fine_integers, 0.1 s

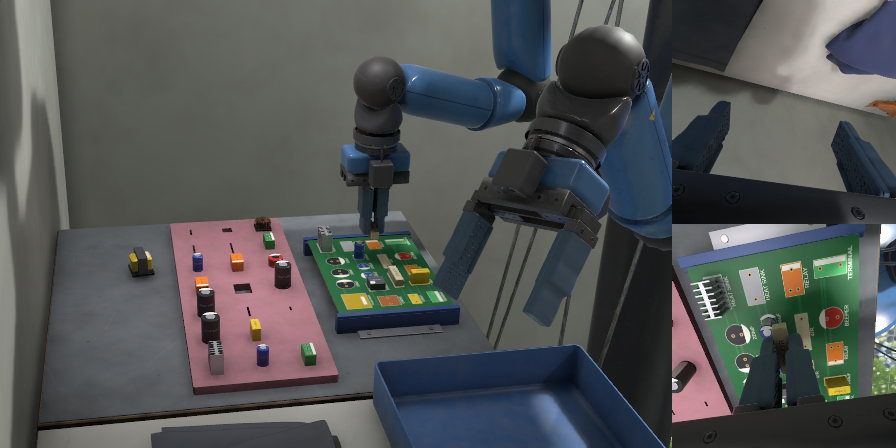R 305 -200 86, 0 -1 -100, -93 36 0, 11. L 606 380 315, 65 20 -73, -7 98 20, 94. Base. Camera 1129 908 700, -52 -75 -41, -83 55 3
30544,-19978,8629,17740,-25852,66,1103,60617,37957,31510,31,24112,2796,9400,0,0,0

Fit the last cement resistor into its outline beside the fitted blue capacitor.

29149,-18504,7480,17730,-25878,-59,817,60664,37934,31485,29,24113,2774,9400,6,-6,0
